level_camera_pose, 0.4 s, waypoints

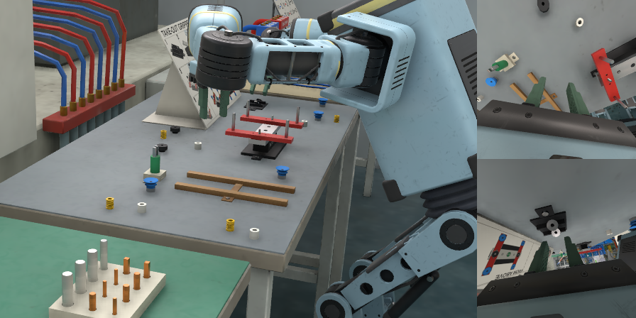R 96 533 2229, -21 64 -74, 96 0 -27, 31. L -32 448 1629, 1 100 0, 86 -1 51, 42. Base. Camera 581, 2 32 95, 100 -6 0
R524633807479564426596500473031 L492612657501600500586499551042 B500500500

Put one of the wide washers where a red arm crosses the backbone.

R523640802479564426596500473031
